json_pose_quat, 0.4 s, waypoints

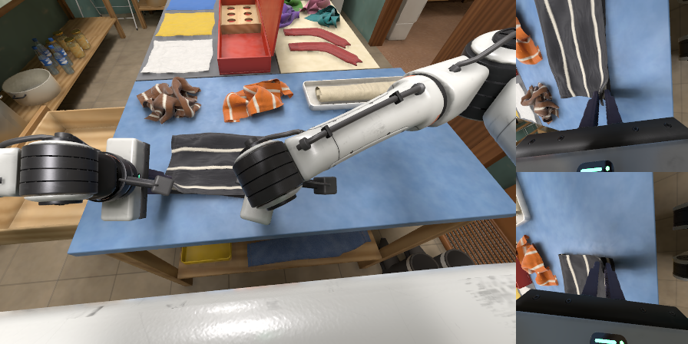R 387 -39 830, 47 -4 -88, -83 33 -45, 14. L 410 187 830, 47 -4 -88, -88 8 -47, 14. Base. Head -5 56. Camera 141 -6 1252, 56 -5 -83, -9 -100 0
{"right": {"position": [0.387, -0.039, 0.830], "rotation": [0.185, -0.559, 0.793, -0.156], "gripper": 0.014}, "left": {"position": [0.410, 0.187, 0.830], "rotation": [0.164, -0.656, 0.715, -0.178], "gripper": 0.014}, "base": [0.000, 0.000, 0.000], "head": [-0.087, 0.977]}

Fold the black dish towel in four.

{"right": {"position": [0.379, -0.038, 0.834], "rotation": [0.173, -0.554, 0.802, -0.144], "gripper": 0.018}, "left": {"position": [0.402, 0.187, 0.832], "rotation": [0.153, -0.661, 0.716, -0.164], "gripper": 0.018}}
